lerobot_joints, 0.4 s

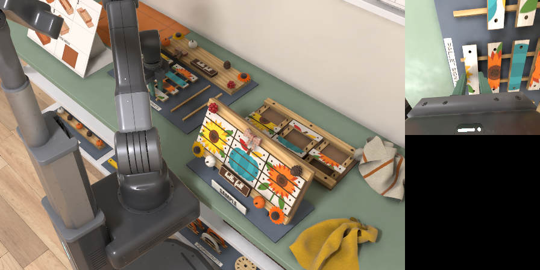R joints -61 55 86 -1 40 145, 369 416 30, 0 -1 -100, 99 11 0, 27. Torso joints 494. Base. Camera -300 -776 1229, 40 55 -73, 79 -61 -2
{"j1.pos": -60.8, "j2.pos": 54.7, "j3.pos": 85.8, "j4.pos": -0.6, "j5.pos": 39.7, "j6.pos": 145.1, "grip.pos": 25, "t1.pos": 494.4, "forward.pos": 0.0, "left.pos": 0.0, "turn_left.pos": 0.0}

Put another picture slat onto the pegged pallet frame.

{"j1.pos": -60.8, "j2.pos": 52.6, "j3.pos": 85.9, "j4.pos": -0.6, "j5.pos": 41.7, "j6.pos": 145.2, "grip.pos": 0, "t1.pos": 494.5, "forward.pos": 0.0, "left.pos": 0.0, "turn_left.pos": 0.0}
